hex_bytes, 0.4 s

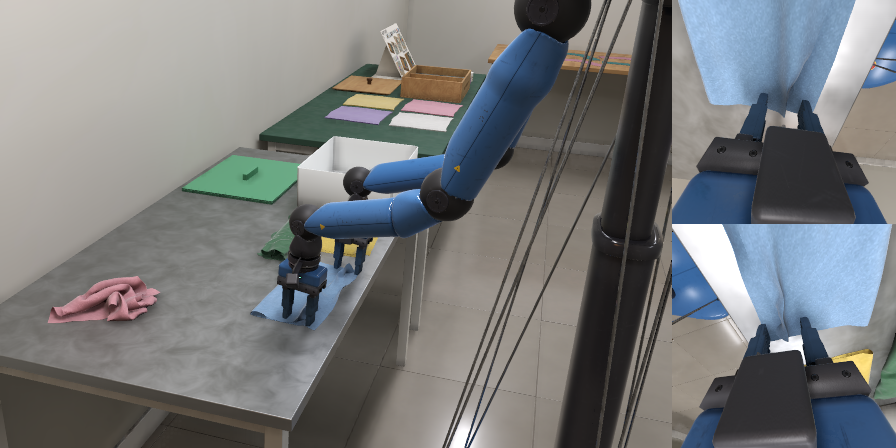R 62 792 1639, -7 100 1, -91 -7 40, 45. L -50 792 1384, -6 100 4, 91 7 -40, 45. Base. Camera 1612, 2 38 92, 100 -4 0

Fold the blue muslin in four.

80B82F6278008008008478077C761D800800800858800800800
